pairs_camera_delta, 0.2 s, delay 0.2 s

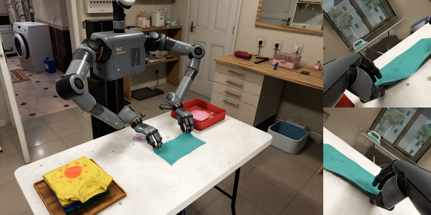R -27 193 1234, 36 92 16, 67 -13 -73, 20, tips 17 29 123, 25 65 125, 6 65 125, -13 40 66. L 138 131 1374, 17 99 -1, -54 10 83, 20, tips 17 -29 124, 25 -65 125, 6 -65 124, -13 -40 66. Base. Camera 735, 4 -90 -43

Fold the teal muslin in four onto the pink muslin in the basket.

R: position x=-11 y=-5 z=+10 rotation rx=+2.4 ry=-1.6 rz=+2.4 grip=+1 thumb thumb_x=+0 thumb_y=-1 thumb_z=+0 index index_x=+0 index_y=+0 index_z=+0 middle middle_x=+0 middle_y=+0 middle_z=+0 ring ring_x=+0 ring_y=+0 ring_z=-1 | L: position x=-11 y=-6 z=+10 rotation rx=+2.6 ry=-0.4 rz=+1.9 grip=+1 thumb thumb_x=+0 thumb_y=+0 thumb_z=+0 index index_x=+0 index_y=+0 index_z=+0 middle middle_x=+0 middle_y=+0 middle_z=+0 ring ring_x=+0 ring_y=+0 ring_z=+0 | base forward=+0 left=+0 turn_left=+0.0
